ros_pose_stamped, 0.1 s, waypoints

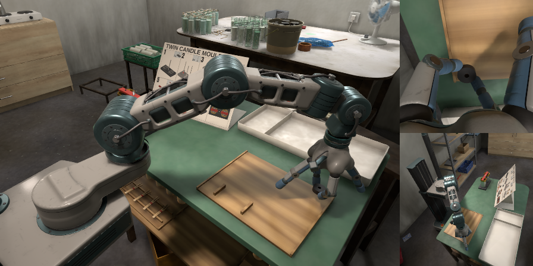R 513 -466 58, 0 0 -100, 85 53 0, 28, tips 0 -23 157, 111 0 148, 0 25 157, -111 0 148. Base. Camera -123 -501 602, 68 48 -55, 58 -82 0
pose: {position: {x: 0.5130, y: -0.4664, z: 0.0579}, orientation: {x: 0.486, y: 0.874, z: 0.000, w: 0.001}}
gripper: {position: 0.0283}
thumb: {thumb_x: 0.0000, thumb_y: -0.0226, thumb_z: 0.1574}
index: {index_x: 0.1112, index_y: 0.0000, index_z: 0.1484}
middle: {middle_x: 0.0000, middle_y: 0.0247, middle_z: 0.1573}
ring: {ring_x: -0.1108, ring_y: 0.0000, ring_z: 0.1485}
base: {forward: 0.0000, left: 0.0000, turn_left: 0.000}

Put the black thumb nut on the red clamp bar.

pose: {position: {x: 0.5131, y: -0.4657, z: 0.0632}, orientation: {x: 0.486, y: 0.874, z: -0.002, w: 0.000}}
gripper: {position: 0.0137}
thumb: {thumb_x: 0.0000, thumb_y: -0.0161, thumb_z: 0.1546}
index: {index_x: 0.1042, index_y: 0.0000, index_z: 0.1534}
middle: {middle_x: 0.0000, middle_y: 0.0139, middle_z: 0.1524}
ring: {ring_x: -0.1017, ring_y: 0.0000, ring_z: 0.1539}
base: {forward: 0.0004, left: 0.0000, turn_left: 0.000}
